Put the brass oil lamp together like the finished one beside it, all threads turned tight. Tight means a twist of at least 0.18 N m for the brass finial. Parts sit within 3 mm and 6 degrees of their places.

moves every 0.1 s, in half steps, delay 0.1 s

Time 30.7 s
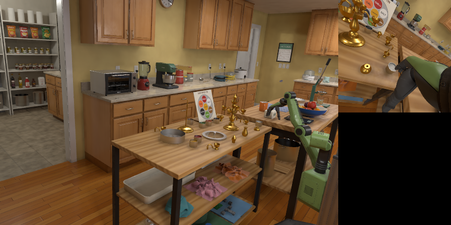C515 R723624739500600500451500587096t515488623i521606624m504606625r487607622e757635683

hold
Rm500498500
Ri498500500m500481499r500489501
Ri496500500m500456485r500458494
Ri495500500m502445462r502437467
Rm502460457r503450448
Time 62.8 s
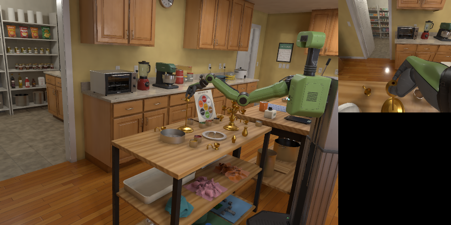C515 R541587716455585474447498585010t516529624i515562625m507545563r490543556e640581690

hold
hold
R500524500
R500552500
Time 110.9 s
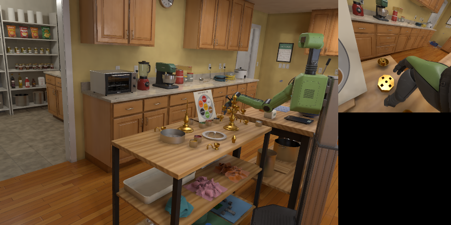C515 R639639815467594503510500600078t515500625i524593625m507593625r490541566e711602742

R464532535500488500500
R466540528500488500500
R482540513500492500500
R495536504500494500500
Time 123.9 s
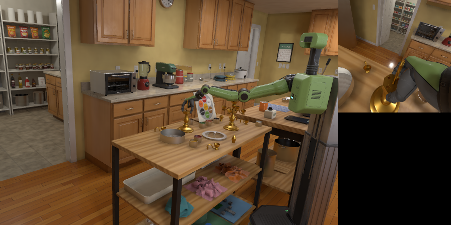C515 R541616716480595476423500564054t515510624i524578625m506580625r490543556e643575700

hold
R500504500t502514499i498492499m501494499
Rt501505500i499497500m500498500
Rt500499500i500501500m500501500
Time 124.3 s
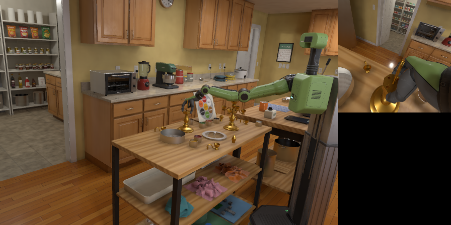C515 R541616716480595476423499564054t515510625i524578625m506580625r490543556e643576700

Rt499498500i500502500m500502500
R500502500t499497500i500503500m500503500
Rt499496500i500504500m500504500
Rt500491500i500513500m500511500r500498504
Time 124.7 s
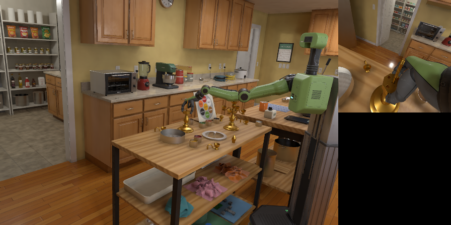C515 R541616716480595476423500564060t515507625i524581625m506582625r490543556e643576700

Rt500494500r500497506
Rr500498507
Rr500499506
Rm501501500
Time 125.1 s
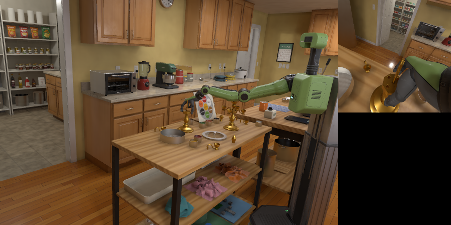C515 R541616716480595476423500564078t515500625i524593625m506592625r490540563e643576700

Rr500500502
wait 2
R500498500
R505484506500502500500
R512468513500504500500
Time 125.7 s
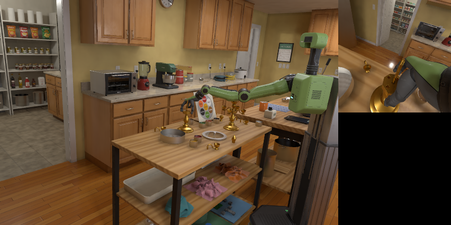C515 R541616716480595476423500564078t514500625i524593625m507593625r490540566e643576700

R526462528500510500500
R536468538500514500500
R526482528
R510494510
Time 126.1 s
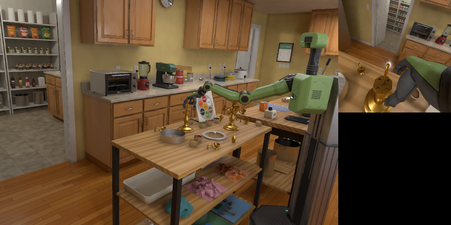C515 R547609722478595478428499569078t514500625i524593625m507593625r490540566e646580703

R500500500
hold
hold
hold
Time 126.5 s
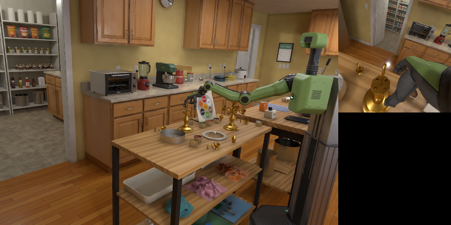C515 R547609722478595478428500569078t514500625i524593625m507593625r490540566e646581703

hold
R498500501
hold
hold
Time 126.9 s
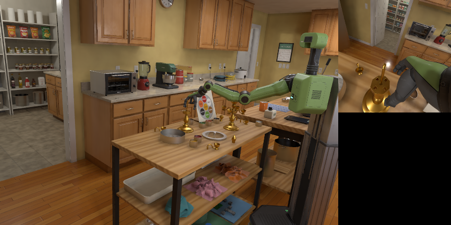C515 R547609723478595478428500569078t514500625i524593625m507593625r490540566e646581704

hold
hold
R502500499
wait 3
R508472517504498495500t501507500i500492500m500495500
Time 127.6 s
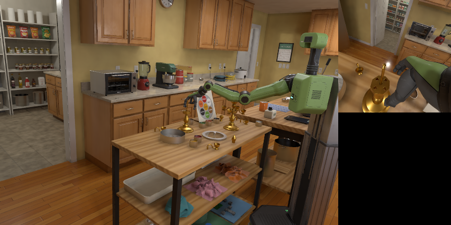C515 R547609723478595478428499570078t514500625i524593625m507593625r490540566e646581704

R513444528507494490500t501510500i500490500
R507416522506494491500t500505500i500495500m500495500
R500412503499496496500t500503500i500497500m500495500
R490408487496500501500t499500500m500499500
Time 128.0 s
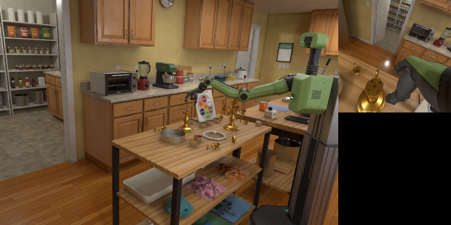C515 R548599726483597480426501567064t515508625i524585625m507588625r490540566e644575705

R489412478495500506500t500506500i499496500m500498500r500500499
R493420480496502508500t500501500i500499500r500500501
R499434488498500507500t501507500i500496500m500495500r500500499
R502460496t500499500i500501500m500498500r500500501
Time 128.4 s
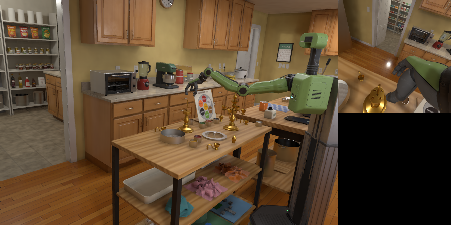C515 R547581723480595478426501568058t515511625i524582625m507585625r490540565e641565704

Rt500499500
hold
hold
hold
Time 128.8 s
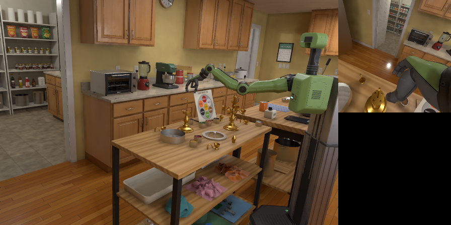C515 R547576723479595477426500567057t515511625i524583625m507583625r490540566e641563704

hold
B500500502
B500500507
B500500515
B500500524
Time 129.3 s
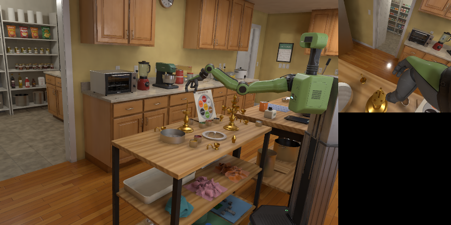C515 R546576721479595477425500567058t515511625i524583625m507583625r490540566e640563704

R499500496 B500500532
R499500496 B500500540
B500500547
R499500498 B500500554
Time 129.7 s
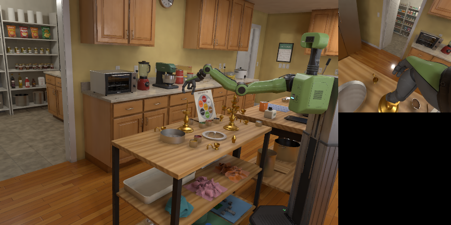C515 R539576701482595475419500559058t515511625i524583625m507583625r490540566e635563695

B500500560
R500498497 B500500566
B500500571
R500500497 B500500575
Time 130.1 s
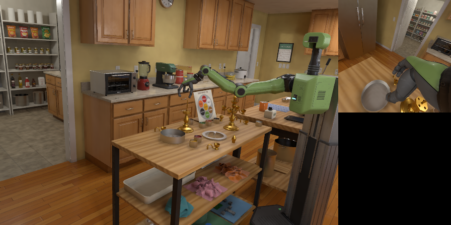C515 R531576665486595472410500544058t515511625i524583625m507583625r490540566e627563677

B500500579
B500500583
R502498499 B500500586
B500500588
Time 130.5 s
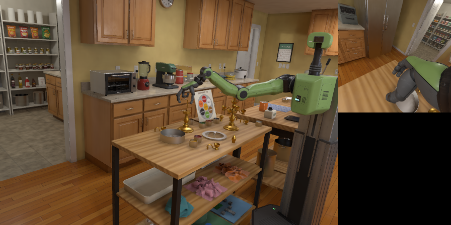C515 R530576617493595470402500522058t515511625i524583625m507583625r490540566e621563652

B500500588
B500500589
B500500588
B500500588
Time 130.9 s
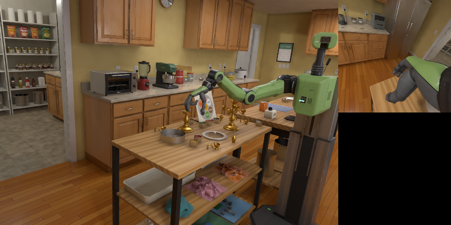C515 R542576566501595469400500497058t515511625i524583625m507583625r490540566e621563622

B500500585
B500500582
B500500578
B500500574
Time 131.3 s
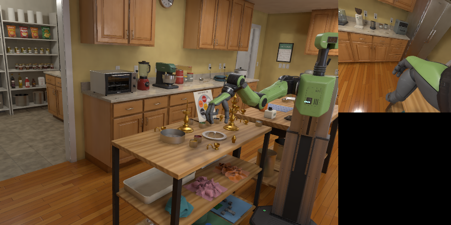C515 R565576521509595470404500473058t515511625i524583625m507583625r490540566e629563595

B500500568
B500500562
B500500557
R498500501 B500500550
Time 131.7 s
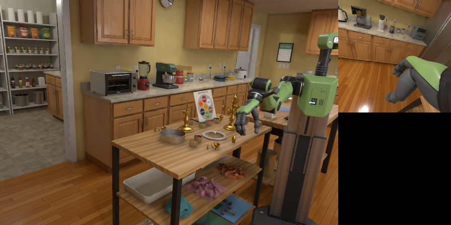C515 R590576491514595472411500455058t515511625i524583625m507583625r490540566e640563574

B500500543
B500500535
R498498501 B500500528
B500500520
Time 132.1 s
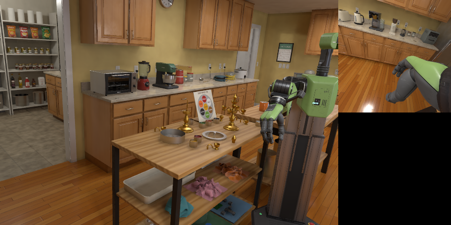C515 R609576475517595474416500445058t515511625i524583625m507583625r490540566e649563562

B500500512
R498500501
hold
hold
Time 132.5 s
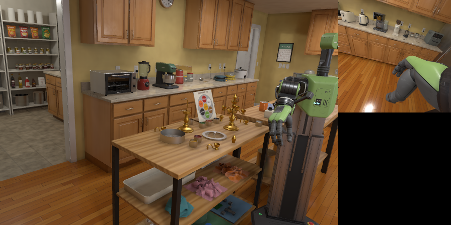C515 R613576471518595475418500443058t515511625i524583625m507583625r490540566e652563559

hold
hold
hold
B503500496
B509500489
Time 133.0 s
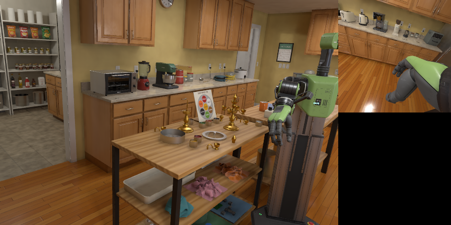C515 R613576471518595475418500443058t515511625i524583625m507583625r490540566e652563559

B518500478
R496504498 B526499467
B534499456
R494504499 B540498448
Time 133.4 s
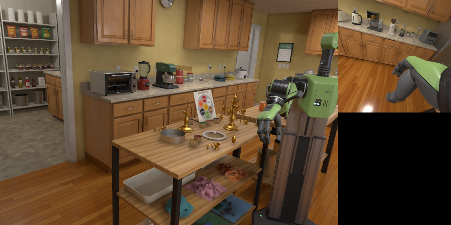C515 R599576473516595473414500449058t515510625i524583625m507583625r490540566e646563557

R497500500500500500500 B547497441
R497500500 B553497433
B558496428
R496504498 B561496423
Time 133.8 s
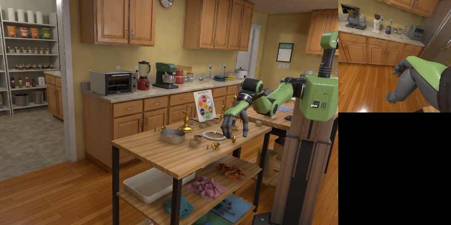C515 R566576481511595471406500465058t515510625i524583625m507583625r490540566e627563556

B564495418
B566495417
B567495415
B567495417
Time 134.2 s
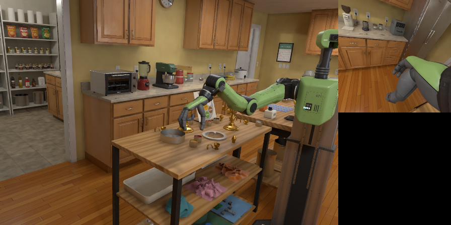C515 R524576501504595470401500488058t515510625i524583625m507583625r490540566e602563559

B565495417
B563495419
B560495424
B556496430
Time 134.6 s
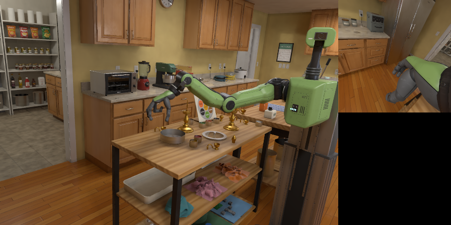C515 R488577530496595470401500512058t515510625i524583625m507583625r490540566e578563569

B551496437
B545497445
R503498500 B539497453
B531498462
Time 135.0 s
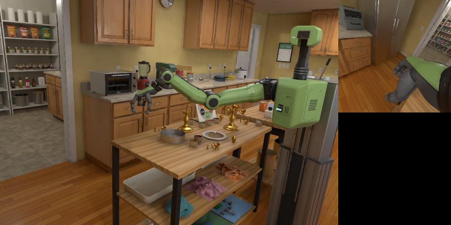C515 R465577557491595471404500529058t515510625i524583625m507583625r490540566e560563580

R504498499 B523498472
B515499483
R506496498 B508499491
R505498496
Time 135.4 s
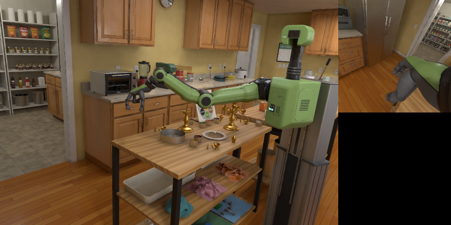C515 R457577569489595471407500536058t515510625i524583625m507583625r490540566e552563586

R503498498
hold
hold
hold
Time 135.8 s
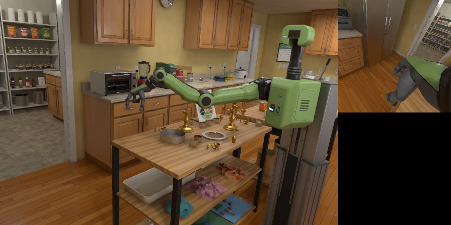C515 R458576569489595471407500536058t515510625i524583625m507583625r490540566e552563586

hold
hold
hold
hold
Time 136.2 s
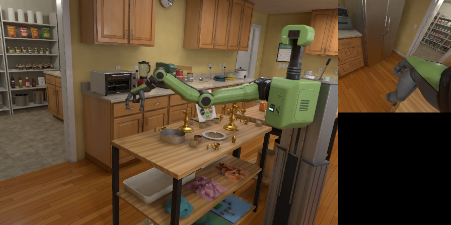C515 R458576569489595471407500536058t515510625i524583625m507583625r490540566e552563586

hold
B500500497
B500500488
B500500478
B500500476
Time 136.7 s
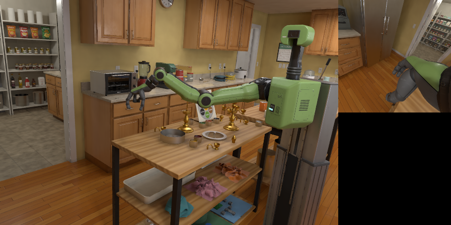C515 R458576573488595472408500538058t515510625i524583625m507583625r490540566e552563587

hold
hold
hold
B500500500
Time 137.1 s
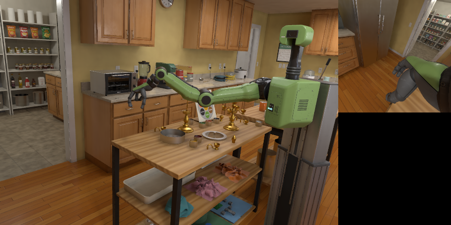C515 R458576581487595472409500541058t515510625i524583625m507583625r490540566e553563592

hold
hold
hold
R505512536501510494500
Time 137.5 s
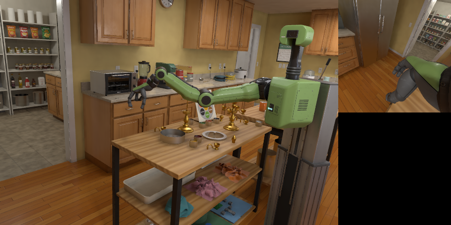C515 R458576581487595472409500542058t515510625i524583625m507583625r490540566e553563592

R511524574499518488500
R517534602499524486500
R521538604499526486500
R527540602499528486500
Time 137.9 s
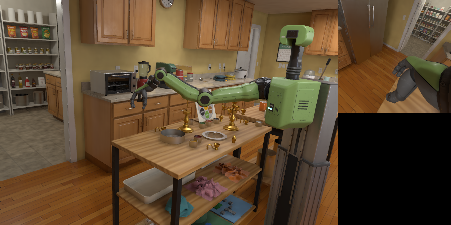C515 R461582596491596473415507553058t515510625i524583625m507583625r490540566e554564598

R531542597499528486500
R533544598502528486500
R536546598500528487500
R539548596500530487500
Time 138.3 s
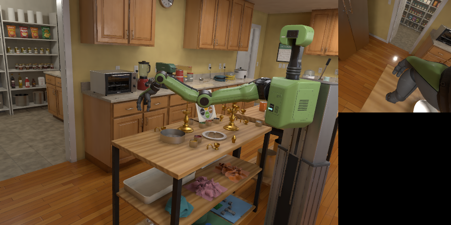C515 R467590617495597474429515569058t515510625i524583625m507583625r490540566e556567608

R540550593502530489500
R543552590503532490500
R545552589504532492500
R546552588505534494500
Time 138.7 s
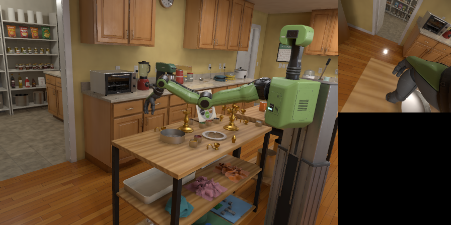C515 R475601636497597476447519583058t515510625i524583625m507583625r490540566e559572618

R546552588505534494500
R548552587506534495500
R548552587508534497500
R549552586510534500500
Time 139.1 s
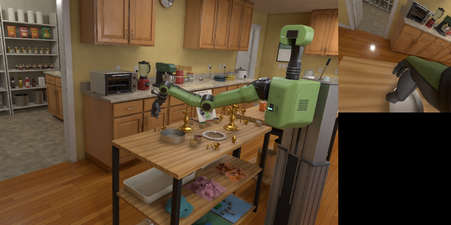C515 R484612654495598481469517594058t515510625i524583625m507583625r490540566e565578627

R549554586510534503500
R548554584511534504500
R548554584510534507500
R548554584513534510500
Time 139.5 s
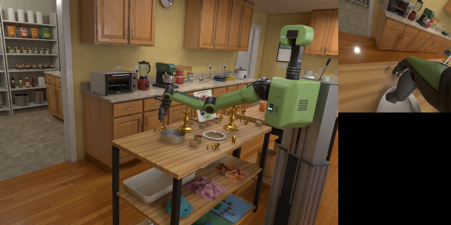C515 R493623672489599489493510599058t515510625i524583625m507583625r490540566e572583635

R547552582514534512500
R543546573512530513500
R536538561510524513500
R522522536506514508500
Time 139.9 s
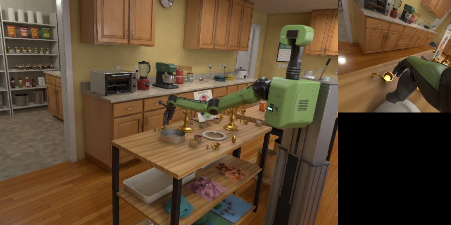C515 R501633689480598501515502599058t515510625i524583625m507583625r490540566e579587642

hold
hold
hold
R502500499
